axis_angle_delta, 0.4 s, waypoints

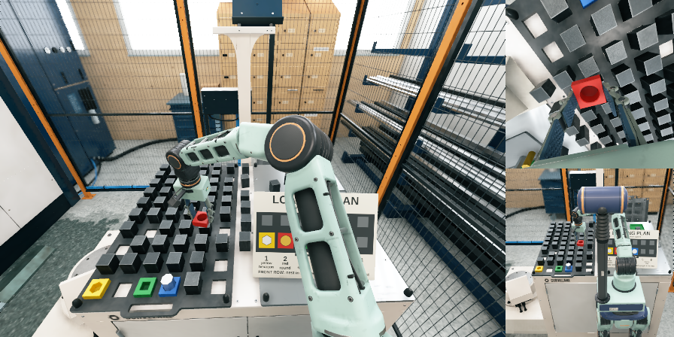R 551 292 155, 14 -3 -99, 23 97 0, 54. Base. Camera 9 131 706, 84 -4 -54, -5 -100 0

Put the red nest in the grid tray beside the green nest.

position: -8.3 12.6 -1.2; rotation: 0.03 -0.01 1.00 7.0; gripper: 4.5
base: 0.0 0.0 0.0
